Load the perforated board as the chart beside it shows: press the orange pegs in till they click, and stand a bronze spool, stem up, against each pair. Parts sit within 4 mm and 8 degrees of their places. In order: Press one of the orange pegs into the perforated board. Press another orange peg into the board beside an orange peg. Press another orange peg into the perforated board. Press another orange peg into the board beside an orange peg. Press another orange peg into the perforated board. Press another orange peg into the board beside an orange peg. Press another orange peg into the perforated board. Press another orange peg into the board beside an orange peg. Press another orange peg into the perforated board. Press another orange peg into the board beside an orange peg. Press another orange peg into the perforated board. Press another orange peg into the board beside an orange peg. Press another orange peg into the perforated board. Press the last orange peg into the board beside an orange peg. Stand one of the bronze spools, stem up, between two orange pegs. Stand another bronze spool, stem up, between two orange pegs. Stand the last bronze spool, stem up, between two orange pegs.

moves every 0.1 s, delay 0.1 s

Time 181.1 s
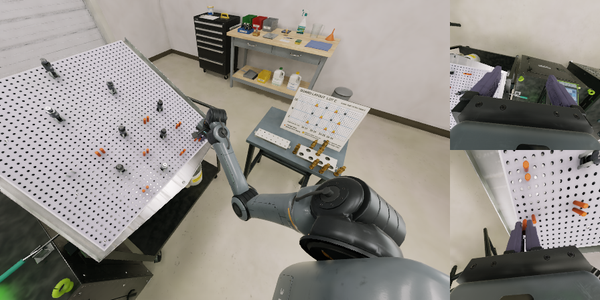C552 R462649385457586525427450547010e518642298 L417571205501600501449501414094e452501136 E440552

R487513508
R493512505501500500500
R496509503
R498505501
hold
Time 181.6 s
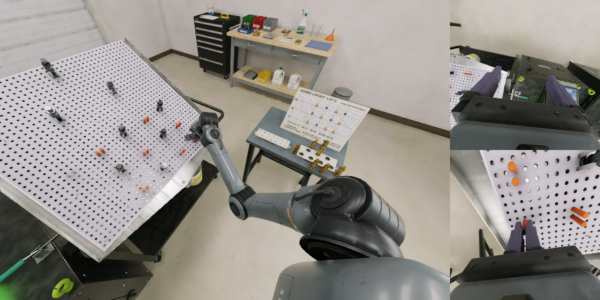C552 R457654388457586527428449546010e516641297 L417571204501600501449501414094e452501136 E440552

R500500501
hold
hold
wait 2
R498504500
R495508501
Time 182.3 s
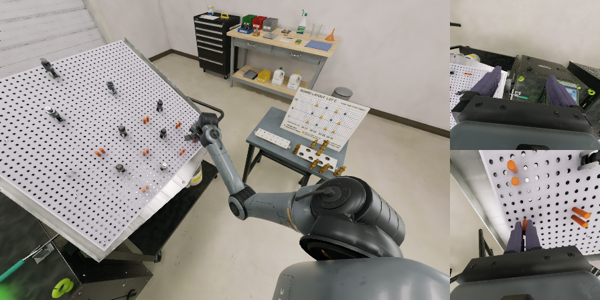C552 R456655389457586528428449546010e516641297 L417571205501600501449501414094e452501136 E440552

R494510502
R495509503
R496509503
R495509503
R497506502
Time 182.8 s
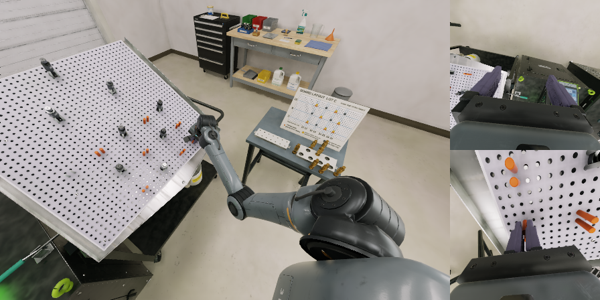C552 R454659390456586527428449546010e514640297 L417571205501600501449501414094e452501136 E440552

R500500500
hold
hold
R500500500500500500514
hold
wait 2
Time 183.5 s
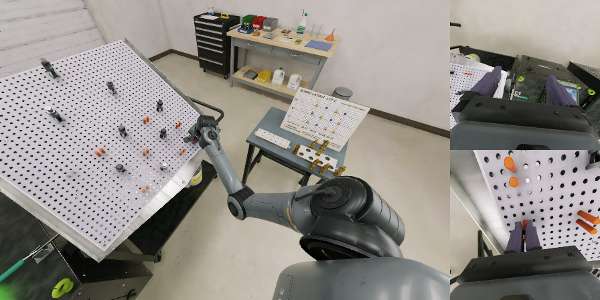C552 R454659390457586527428449546010e515640297 L417571205501600501449501414094e452501136 E440552

hold
hold
hold
hold
R503493498
R507487496
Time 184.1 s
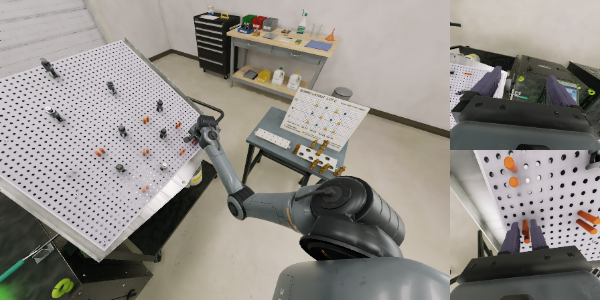C552 R455658389457586528428449546024e515640297 L417571205501600501449501414094e452501136 E440552

R511484495
R514483496500500500521
R524485499
R536490503499501499500
R549496506499502498500
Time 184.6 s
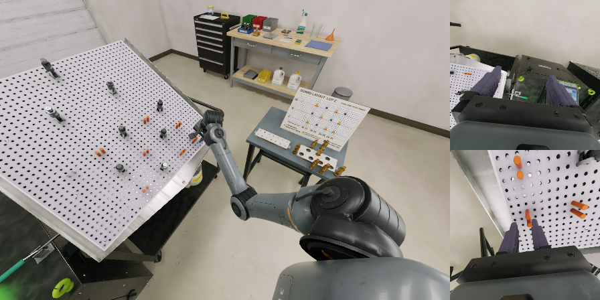C552 R466650388457586528428449547043e519643298 L417571205501600501449501414094e452501136 E440552

R558500507500503497500
R562505507500503496500
R563509506499503495500
R563512505499503494500
R563513504499503494500
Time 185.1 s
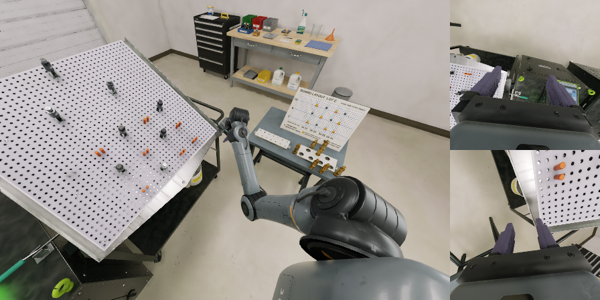C552 R500653391465589529427455551045e530647297 L417571205501600501449501414094e452501136 E440552

R564514503499504493500
R564515502499504492500
R564515501500504492500
R563515500499504492500
R563514498499505492500
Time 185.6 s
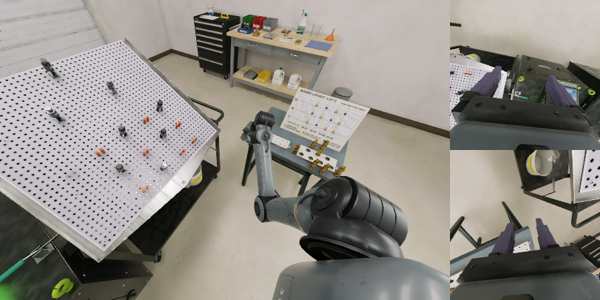C552 R539662392482594530426467558045e543651295 L417571204501600501449501414094e452501136 E440552

R564513498499505492500
R564513496499504491500
R564512495499504491500
R564510493499505492500
R564509491499505492500
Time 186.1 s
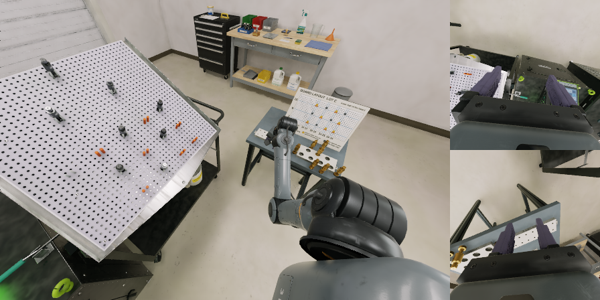C552 R571668389497596529426478564045e557653293 L417571205501600501449501414094e452501136 E440552

R564509490498505492500
R564507488498505492500
R563505486499504492500
R562504484499504492500
R560503483499505492500
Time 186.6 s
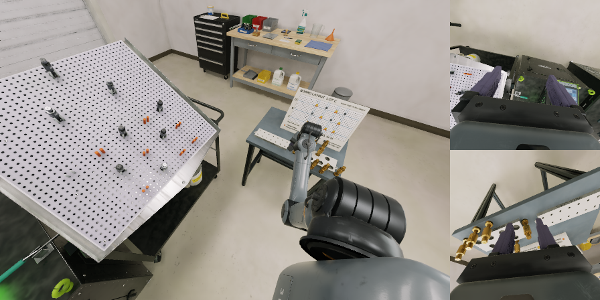C552 R606672382513596526430491571045e569652289 L417571204501600501449501414094e452501136 E440552

R556502483499505493500
R548501484499504494500
R540500485499503495500
R530501488499502496500
R521502491
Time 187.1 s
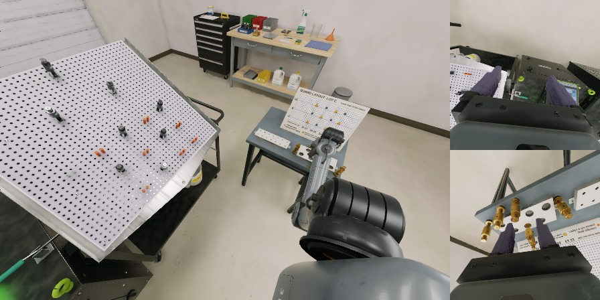C552 R631672373525594523434499575045e576651286 L417571205501600501449501414094e452501136 E440552

R511505496500501499500
R503507499
hold
R499502500
hold
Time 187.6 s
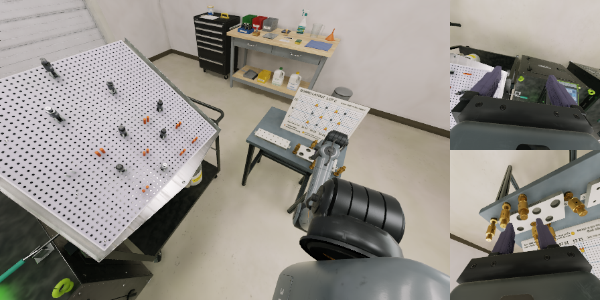C552 R634674372526594523435500576045e576651286 L417571205501600501449501414094e452501136 E440552

R500500500
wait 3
R501508500
R502517500
R502523500
R501524500
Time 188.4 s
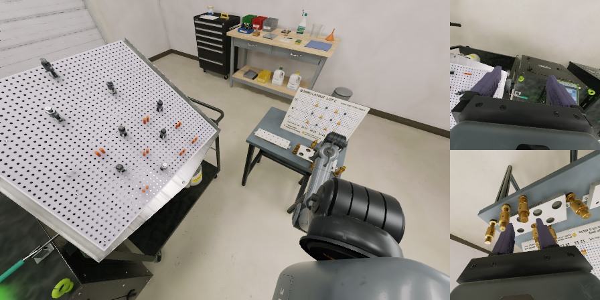C552 R634679372526594523435500576045e575652285 L417571204501600501449501414094e452501136 E440552

R500521500
R499516500500500500460
R499509500500500500460
R500504500500500500460
hold
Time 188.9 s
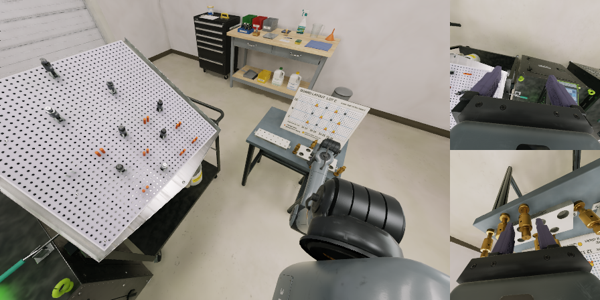C552 R634688372526594522435500576037e573652284 L417571205501600501449501414094e452501136 E440552

R500501500500500500470
hold
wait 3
R500493500
R500486500
R500482502
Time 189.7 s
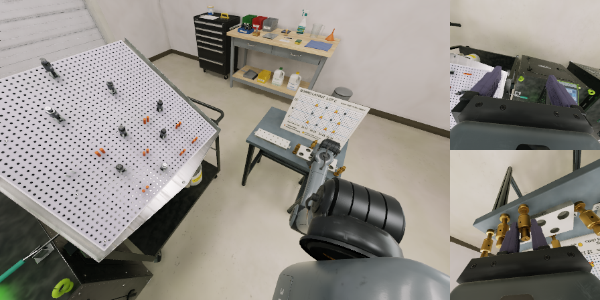C552 R634686372526594522435500576026e574652285 L416571204501600501449501414094e452501136 E440552

R496484503500499500500
R486487506500497500500
R474491509501495500500
R461492513501492501500
R450491516501490502500
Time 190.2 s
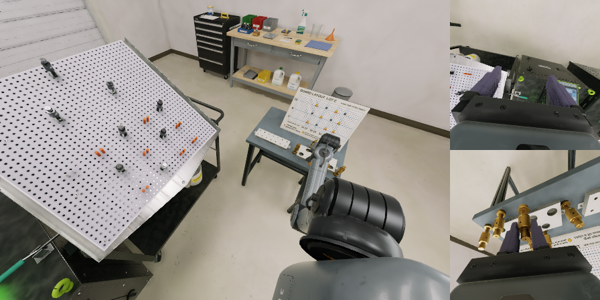C552 R623679376523594525429499571026e572653284 L417571204501600501449501414094e452501136 E440552

R442488519502489502500
R436488518502488502500
R434488516502487503500
R433487514502487504500e479503504
R432486512502487504500e478502504
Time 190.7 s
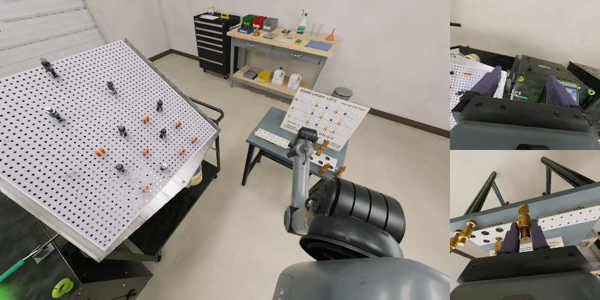C552 R592674385514594532416494555026e564654285 L417571204501600500449501414094e452501136 E440552

R432486510502487503500e480501504
R433486508502488504500e481500504
R433484506503488504500e481500505
R432483504503487504500e480499505
R432483502502487504500
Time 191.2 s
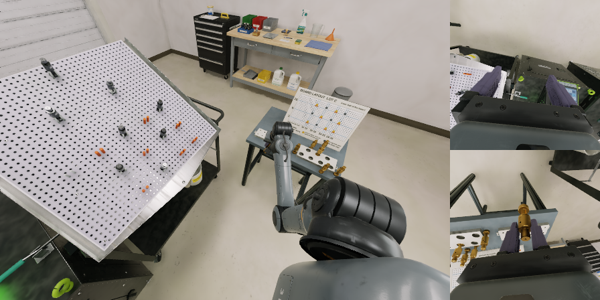C552 R555666389500593537407486533026e555654287 L417571205501600500449501414094e453501137 E440552

R433482501502487504500
R434481500503487504500
R433480497503487504500
R433479495503487503500
R434478494504487503500
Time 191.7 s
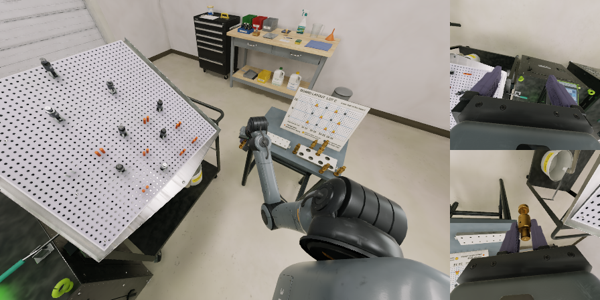C552 R514655388483590540402479506026e544652292 L417571204501600500449501414094e452501136 E440552

R435478493504488503500
R435477491504487503500
R435476490504487503500
R435476489504487503500
R436476487505487502500
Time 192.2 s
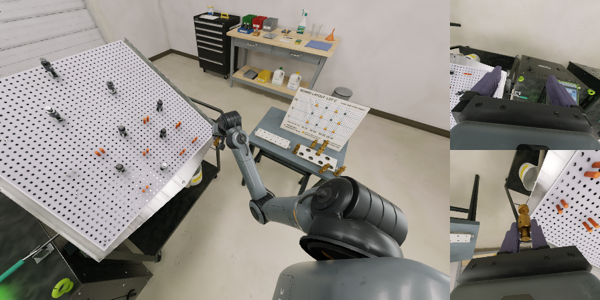C552 R482644384470586540405475483026e532648297 L417571205501600500449501414094e452501136 E440552

R437475486505487502500
R438475485505487502500
R437474484506488501500
R438474482507488501500
R439474482507488501500
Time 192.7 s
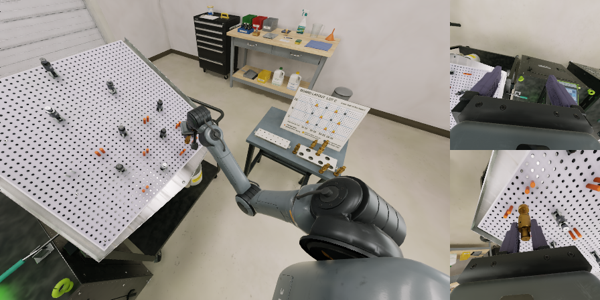C552 R447630375459582541412476459026e519640304 L417571205501600500449501414094e452501136 E440552

R439475480507488501500
R439474479508488501500
R440474477509487501500
R441474476509488501500
R440475475509488501500
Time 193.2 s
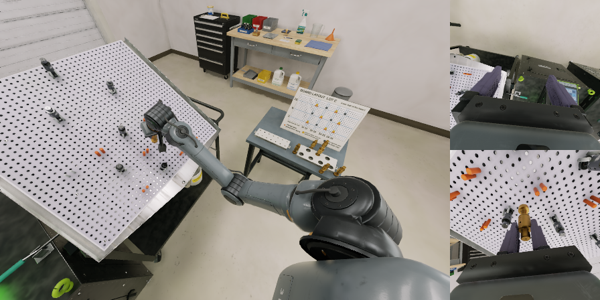C552 R413617364449575542425484436026e505628308 L417571205501600500449501414094e452501136 E440552

R440476473509488501500
R441478472510488502500
R445482474509489502500
R451487477508491502500
R458495483507493502500
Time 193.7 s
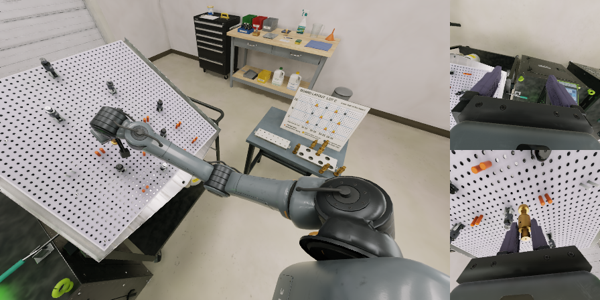C552 R382606350439567542440495420026e491612308 L417571205501600500449501414094e453501136 E440552

R466504489505494502500
R475512497503496501500
R483517503
R490515505
R495510504500500501500
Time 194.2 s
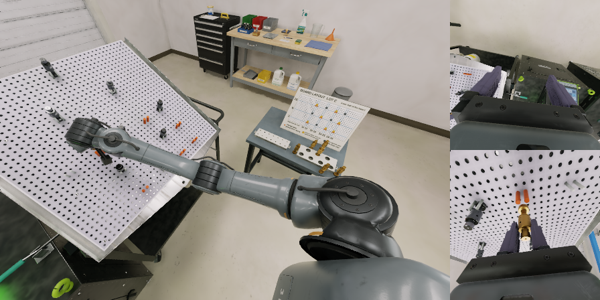C552 R367611347435564542446500416026e486605306 L417571205501600501449501414094e452501136 E440552

R497504502
R499502501
hold
hold
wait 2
R499499501
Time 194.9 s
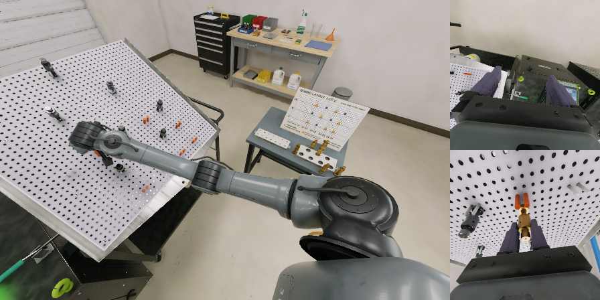C552 R366613347435563542446500416026e486605306 L417571205501600501449501414094e452501136 E440552

hold
hold
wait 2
R500498500
hold
R500499500
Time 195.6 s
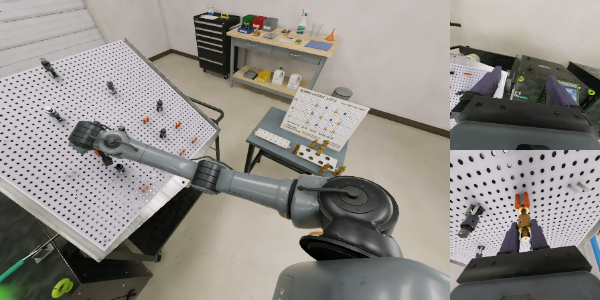C552 R366613347435563542446500416026e486605306 L417571205501600501449501414094e452501136 E440552

hold
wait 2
R499505500
R498510500
R498511500
R498508500
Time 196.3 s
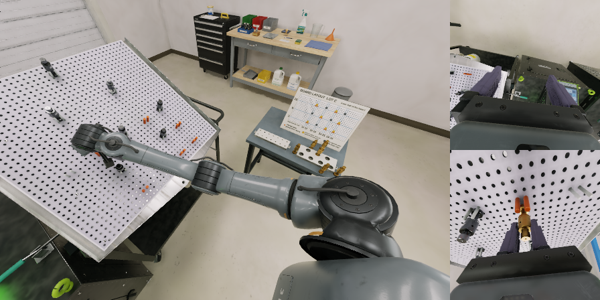C552 R365617347435563542446500416026e486606305 L417571204501600501449501414094e452501136 E440552

R499506500
R500503500
R501501500
hold
hold
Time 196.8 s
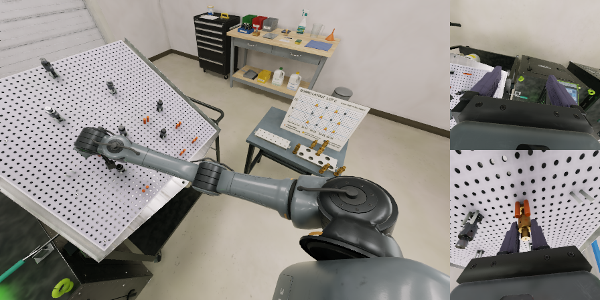C552 R365618347435563542446500416026e487607305 L417571205501600501449501414094e452501136 E440552

R500501500500500500519
hold
hold
hold
hold
R500500500
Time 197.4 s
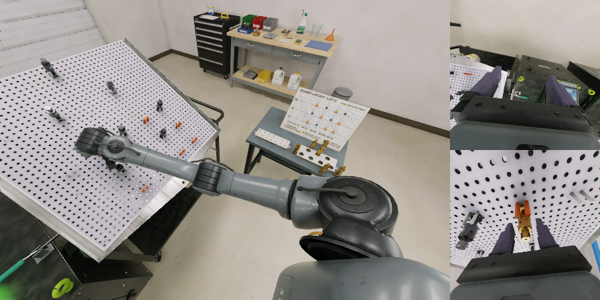C552 R365618347435563542446500416045e487607305 L417571205501600501449501414094e452501136 E440552

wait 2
R503494498
R507488496
R511482495
R514479496499500500500
R520481503497502500500
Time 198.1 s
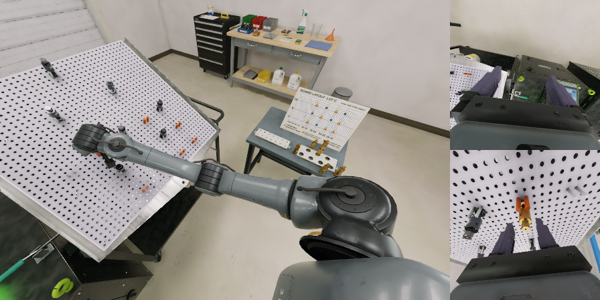C552 R370611346434563542446499416045e489609306 L417571205501600501449501414094e452501136 E440552

R528488513496504499500
R538496524494507500500
R547503532492509500500
R553509537490510500500
R556513539490511500500
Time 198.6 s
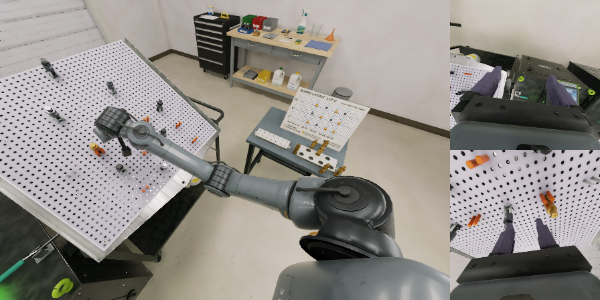C552 R395610361441569541433487426045e497619308 L417571205501600501449501414094e452501136 E440552

R558517538491512500500
R558519535492512500500
R560521533492512500500
R561522531492513499500
R561523528492513499500
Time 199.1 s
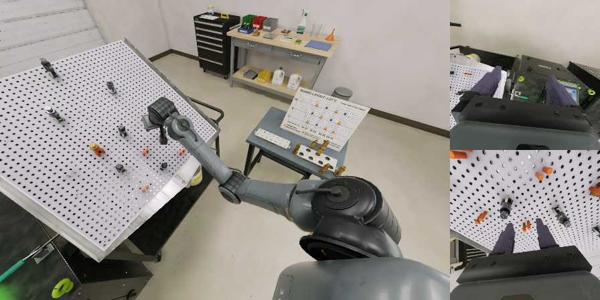C552 R425620378449575543420478444045e510632308 L417571205501600501449501414094e452501136 E440552

R562523526492513499500
R563524523493513499500
R564525521494513499500
R564525519494513498500
R565525516493513498500
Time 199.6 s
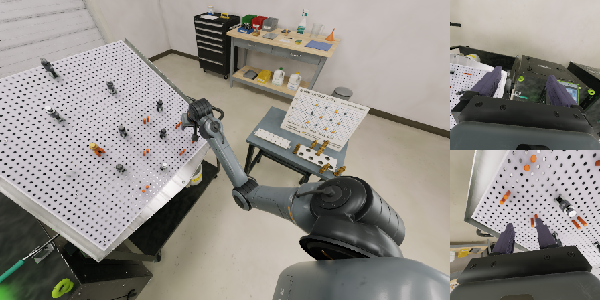C552 R460633390461581543409473468045e522641305 L417571204501600501449501414094e452501136 E440552

R566524513493514498500e521512493
R566524511494514497500
R566524509495514497500
R567523507495514497500
R568522505494514497500
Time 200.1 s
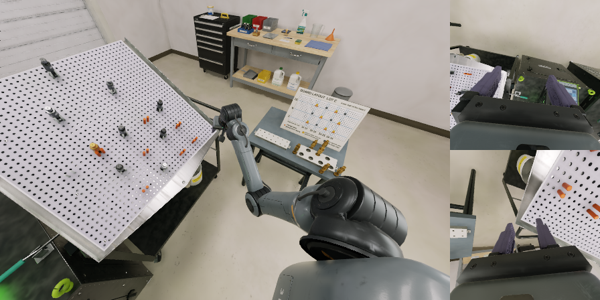C552 R497646395475587542403475496045e535648300 L417571205501600501449501414094e452501136 E440552

R568521503495514497500
R568520501495514497500
R569518499496514497500
R569517497496514497500
R569517495496515497500
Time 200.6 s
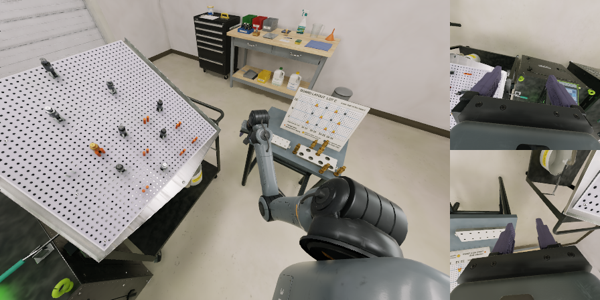C552 R535656395490592539405480524045e548651296 L417571205501600501449501414094e452501136 E440552

R569515493496515496500
R569514492496515496500
R569513490497515496500
R569512488497514496500
R569510486497515497500
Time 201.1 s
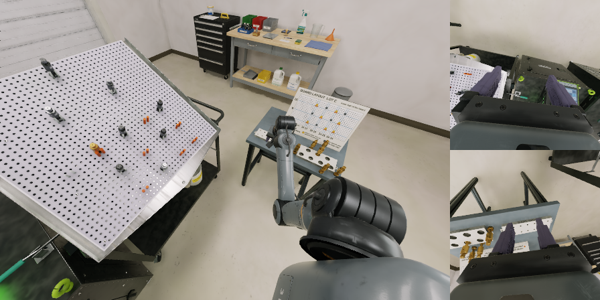C552 R577665389508594532416489553045e561653291 L417571204501600501449501414094e452501136 E440552

R569509485497515497500
R568508483498515496500
R568508481498515496500
R567507479498515497500
R567506478498515497500
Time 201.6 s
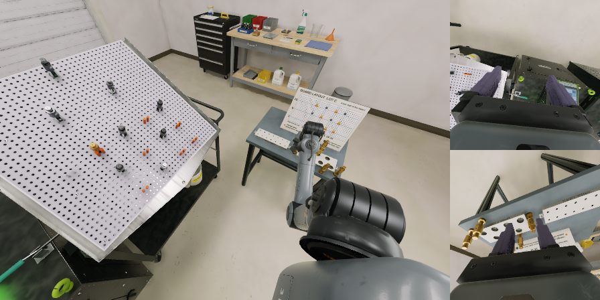C552 R611669380520595525432495573045e573652287 L417571205501600501449501414094e452501136 E440552

R563505477499515497500
R559505477499514497500
R550505479499512497500
R541504482499511498500
R531504485499508499500
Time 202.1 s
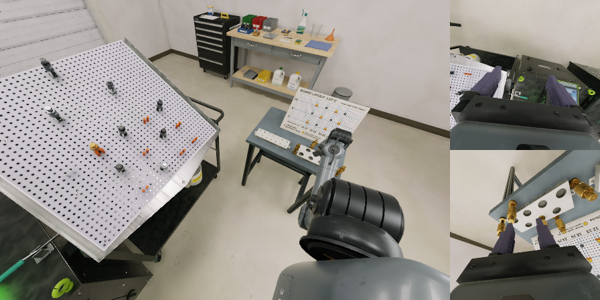C552 R641671368529594517452499588045e582650285 L417571205501600501449501414094e452501136 E440552

R522504489500505499500
R511506494500503499500
R503508498
hold
hold
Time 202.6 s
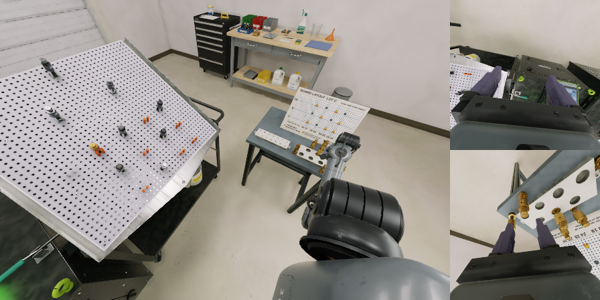C552 R647674365531594515457500590045e584649284 L417571205501600501449501414094e452501136 E440552

hold
hold
hold
R500501500
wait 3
R498508499
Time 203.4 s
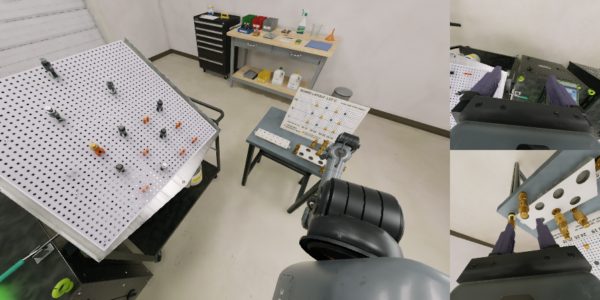C552 R647674365531594515457500590045e584649284 L417571205501600501449501414094e452501136 E440552

R496516499
R497523499
R499524500
R500520501
R500515501500500500460
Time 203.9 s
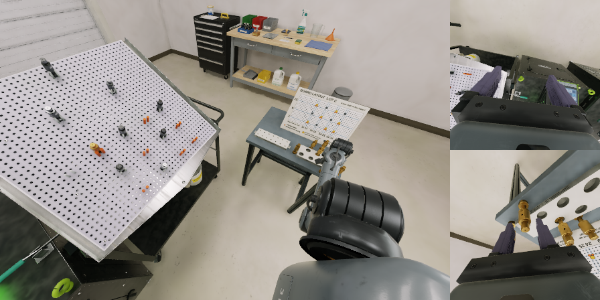C552 R646685365531594515457500590045e581651282 L417571205501600501449501414094e452501136 E440552

R500510500500500500460
R500505500501500500460
R500502499
R500501499500500500460
hold
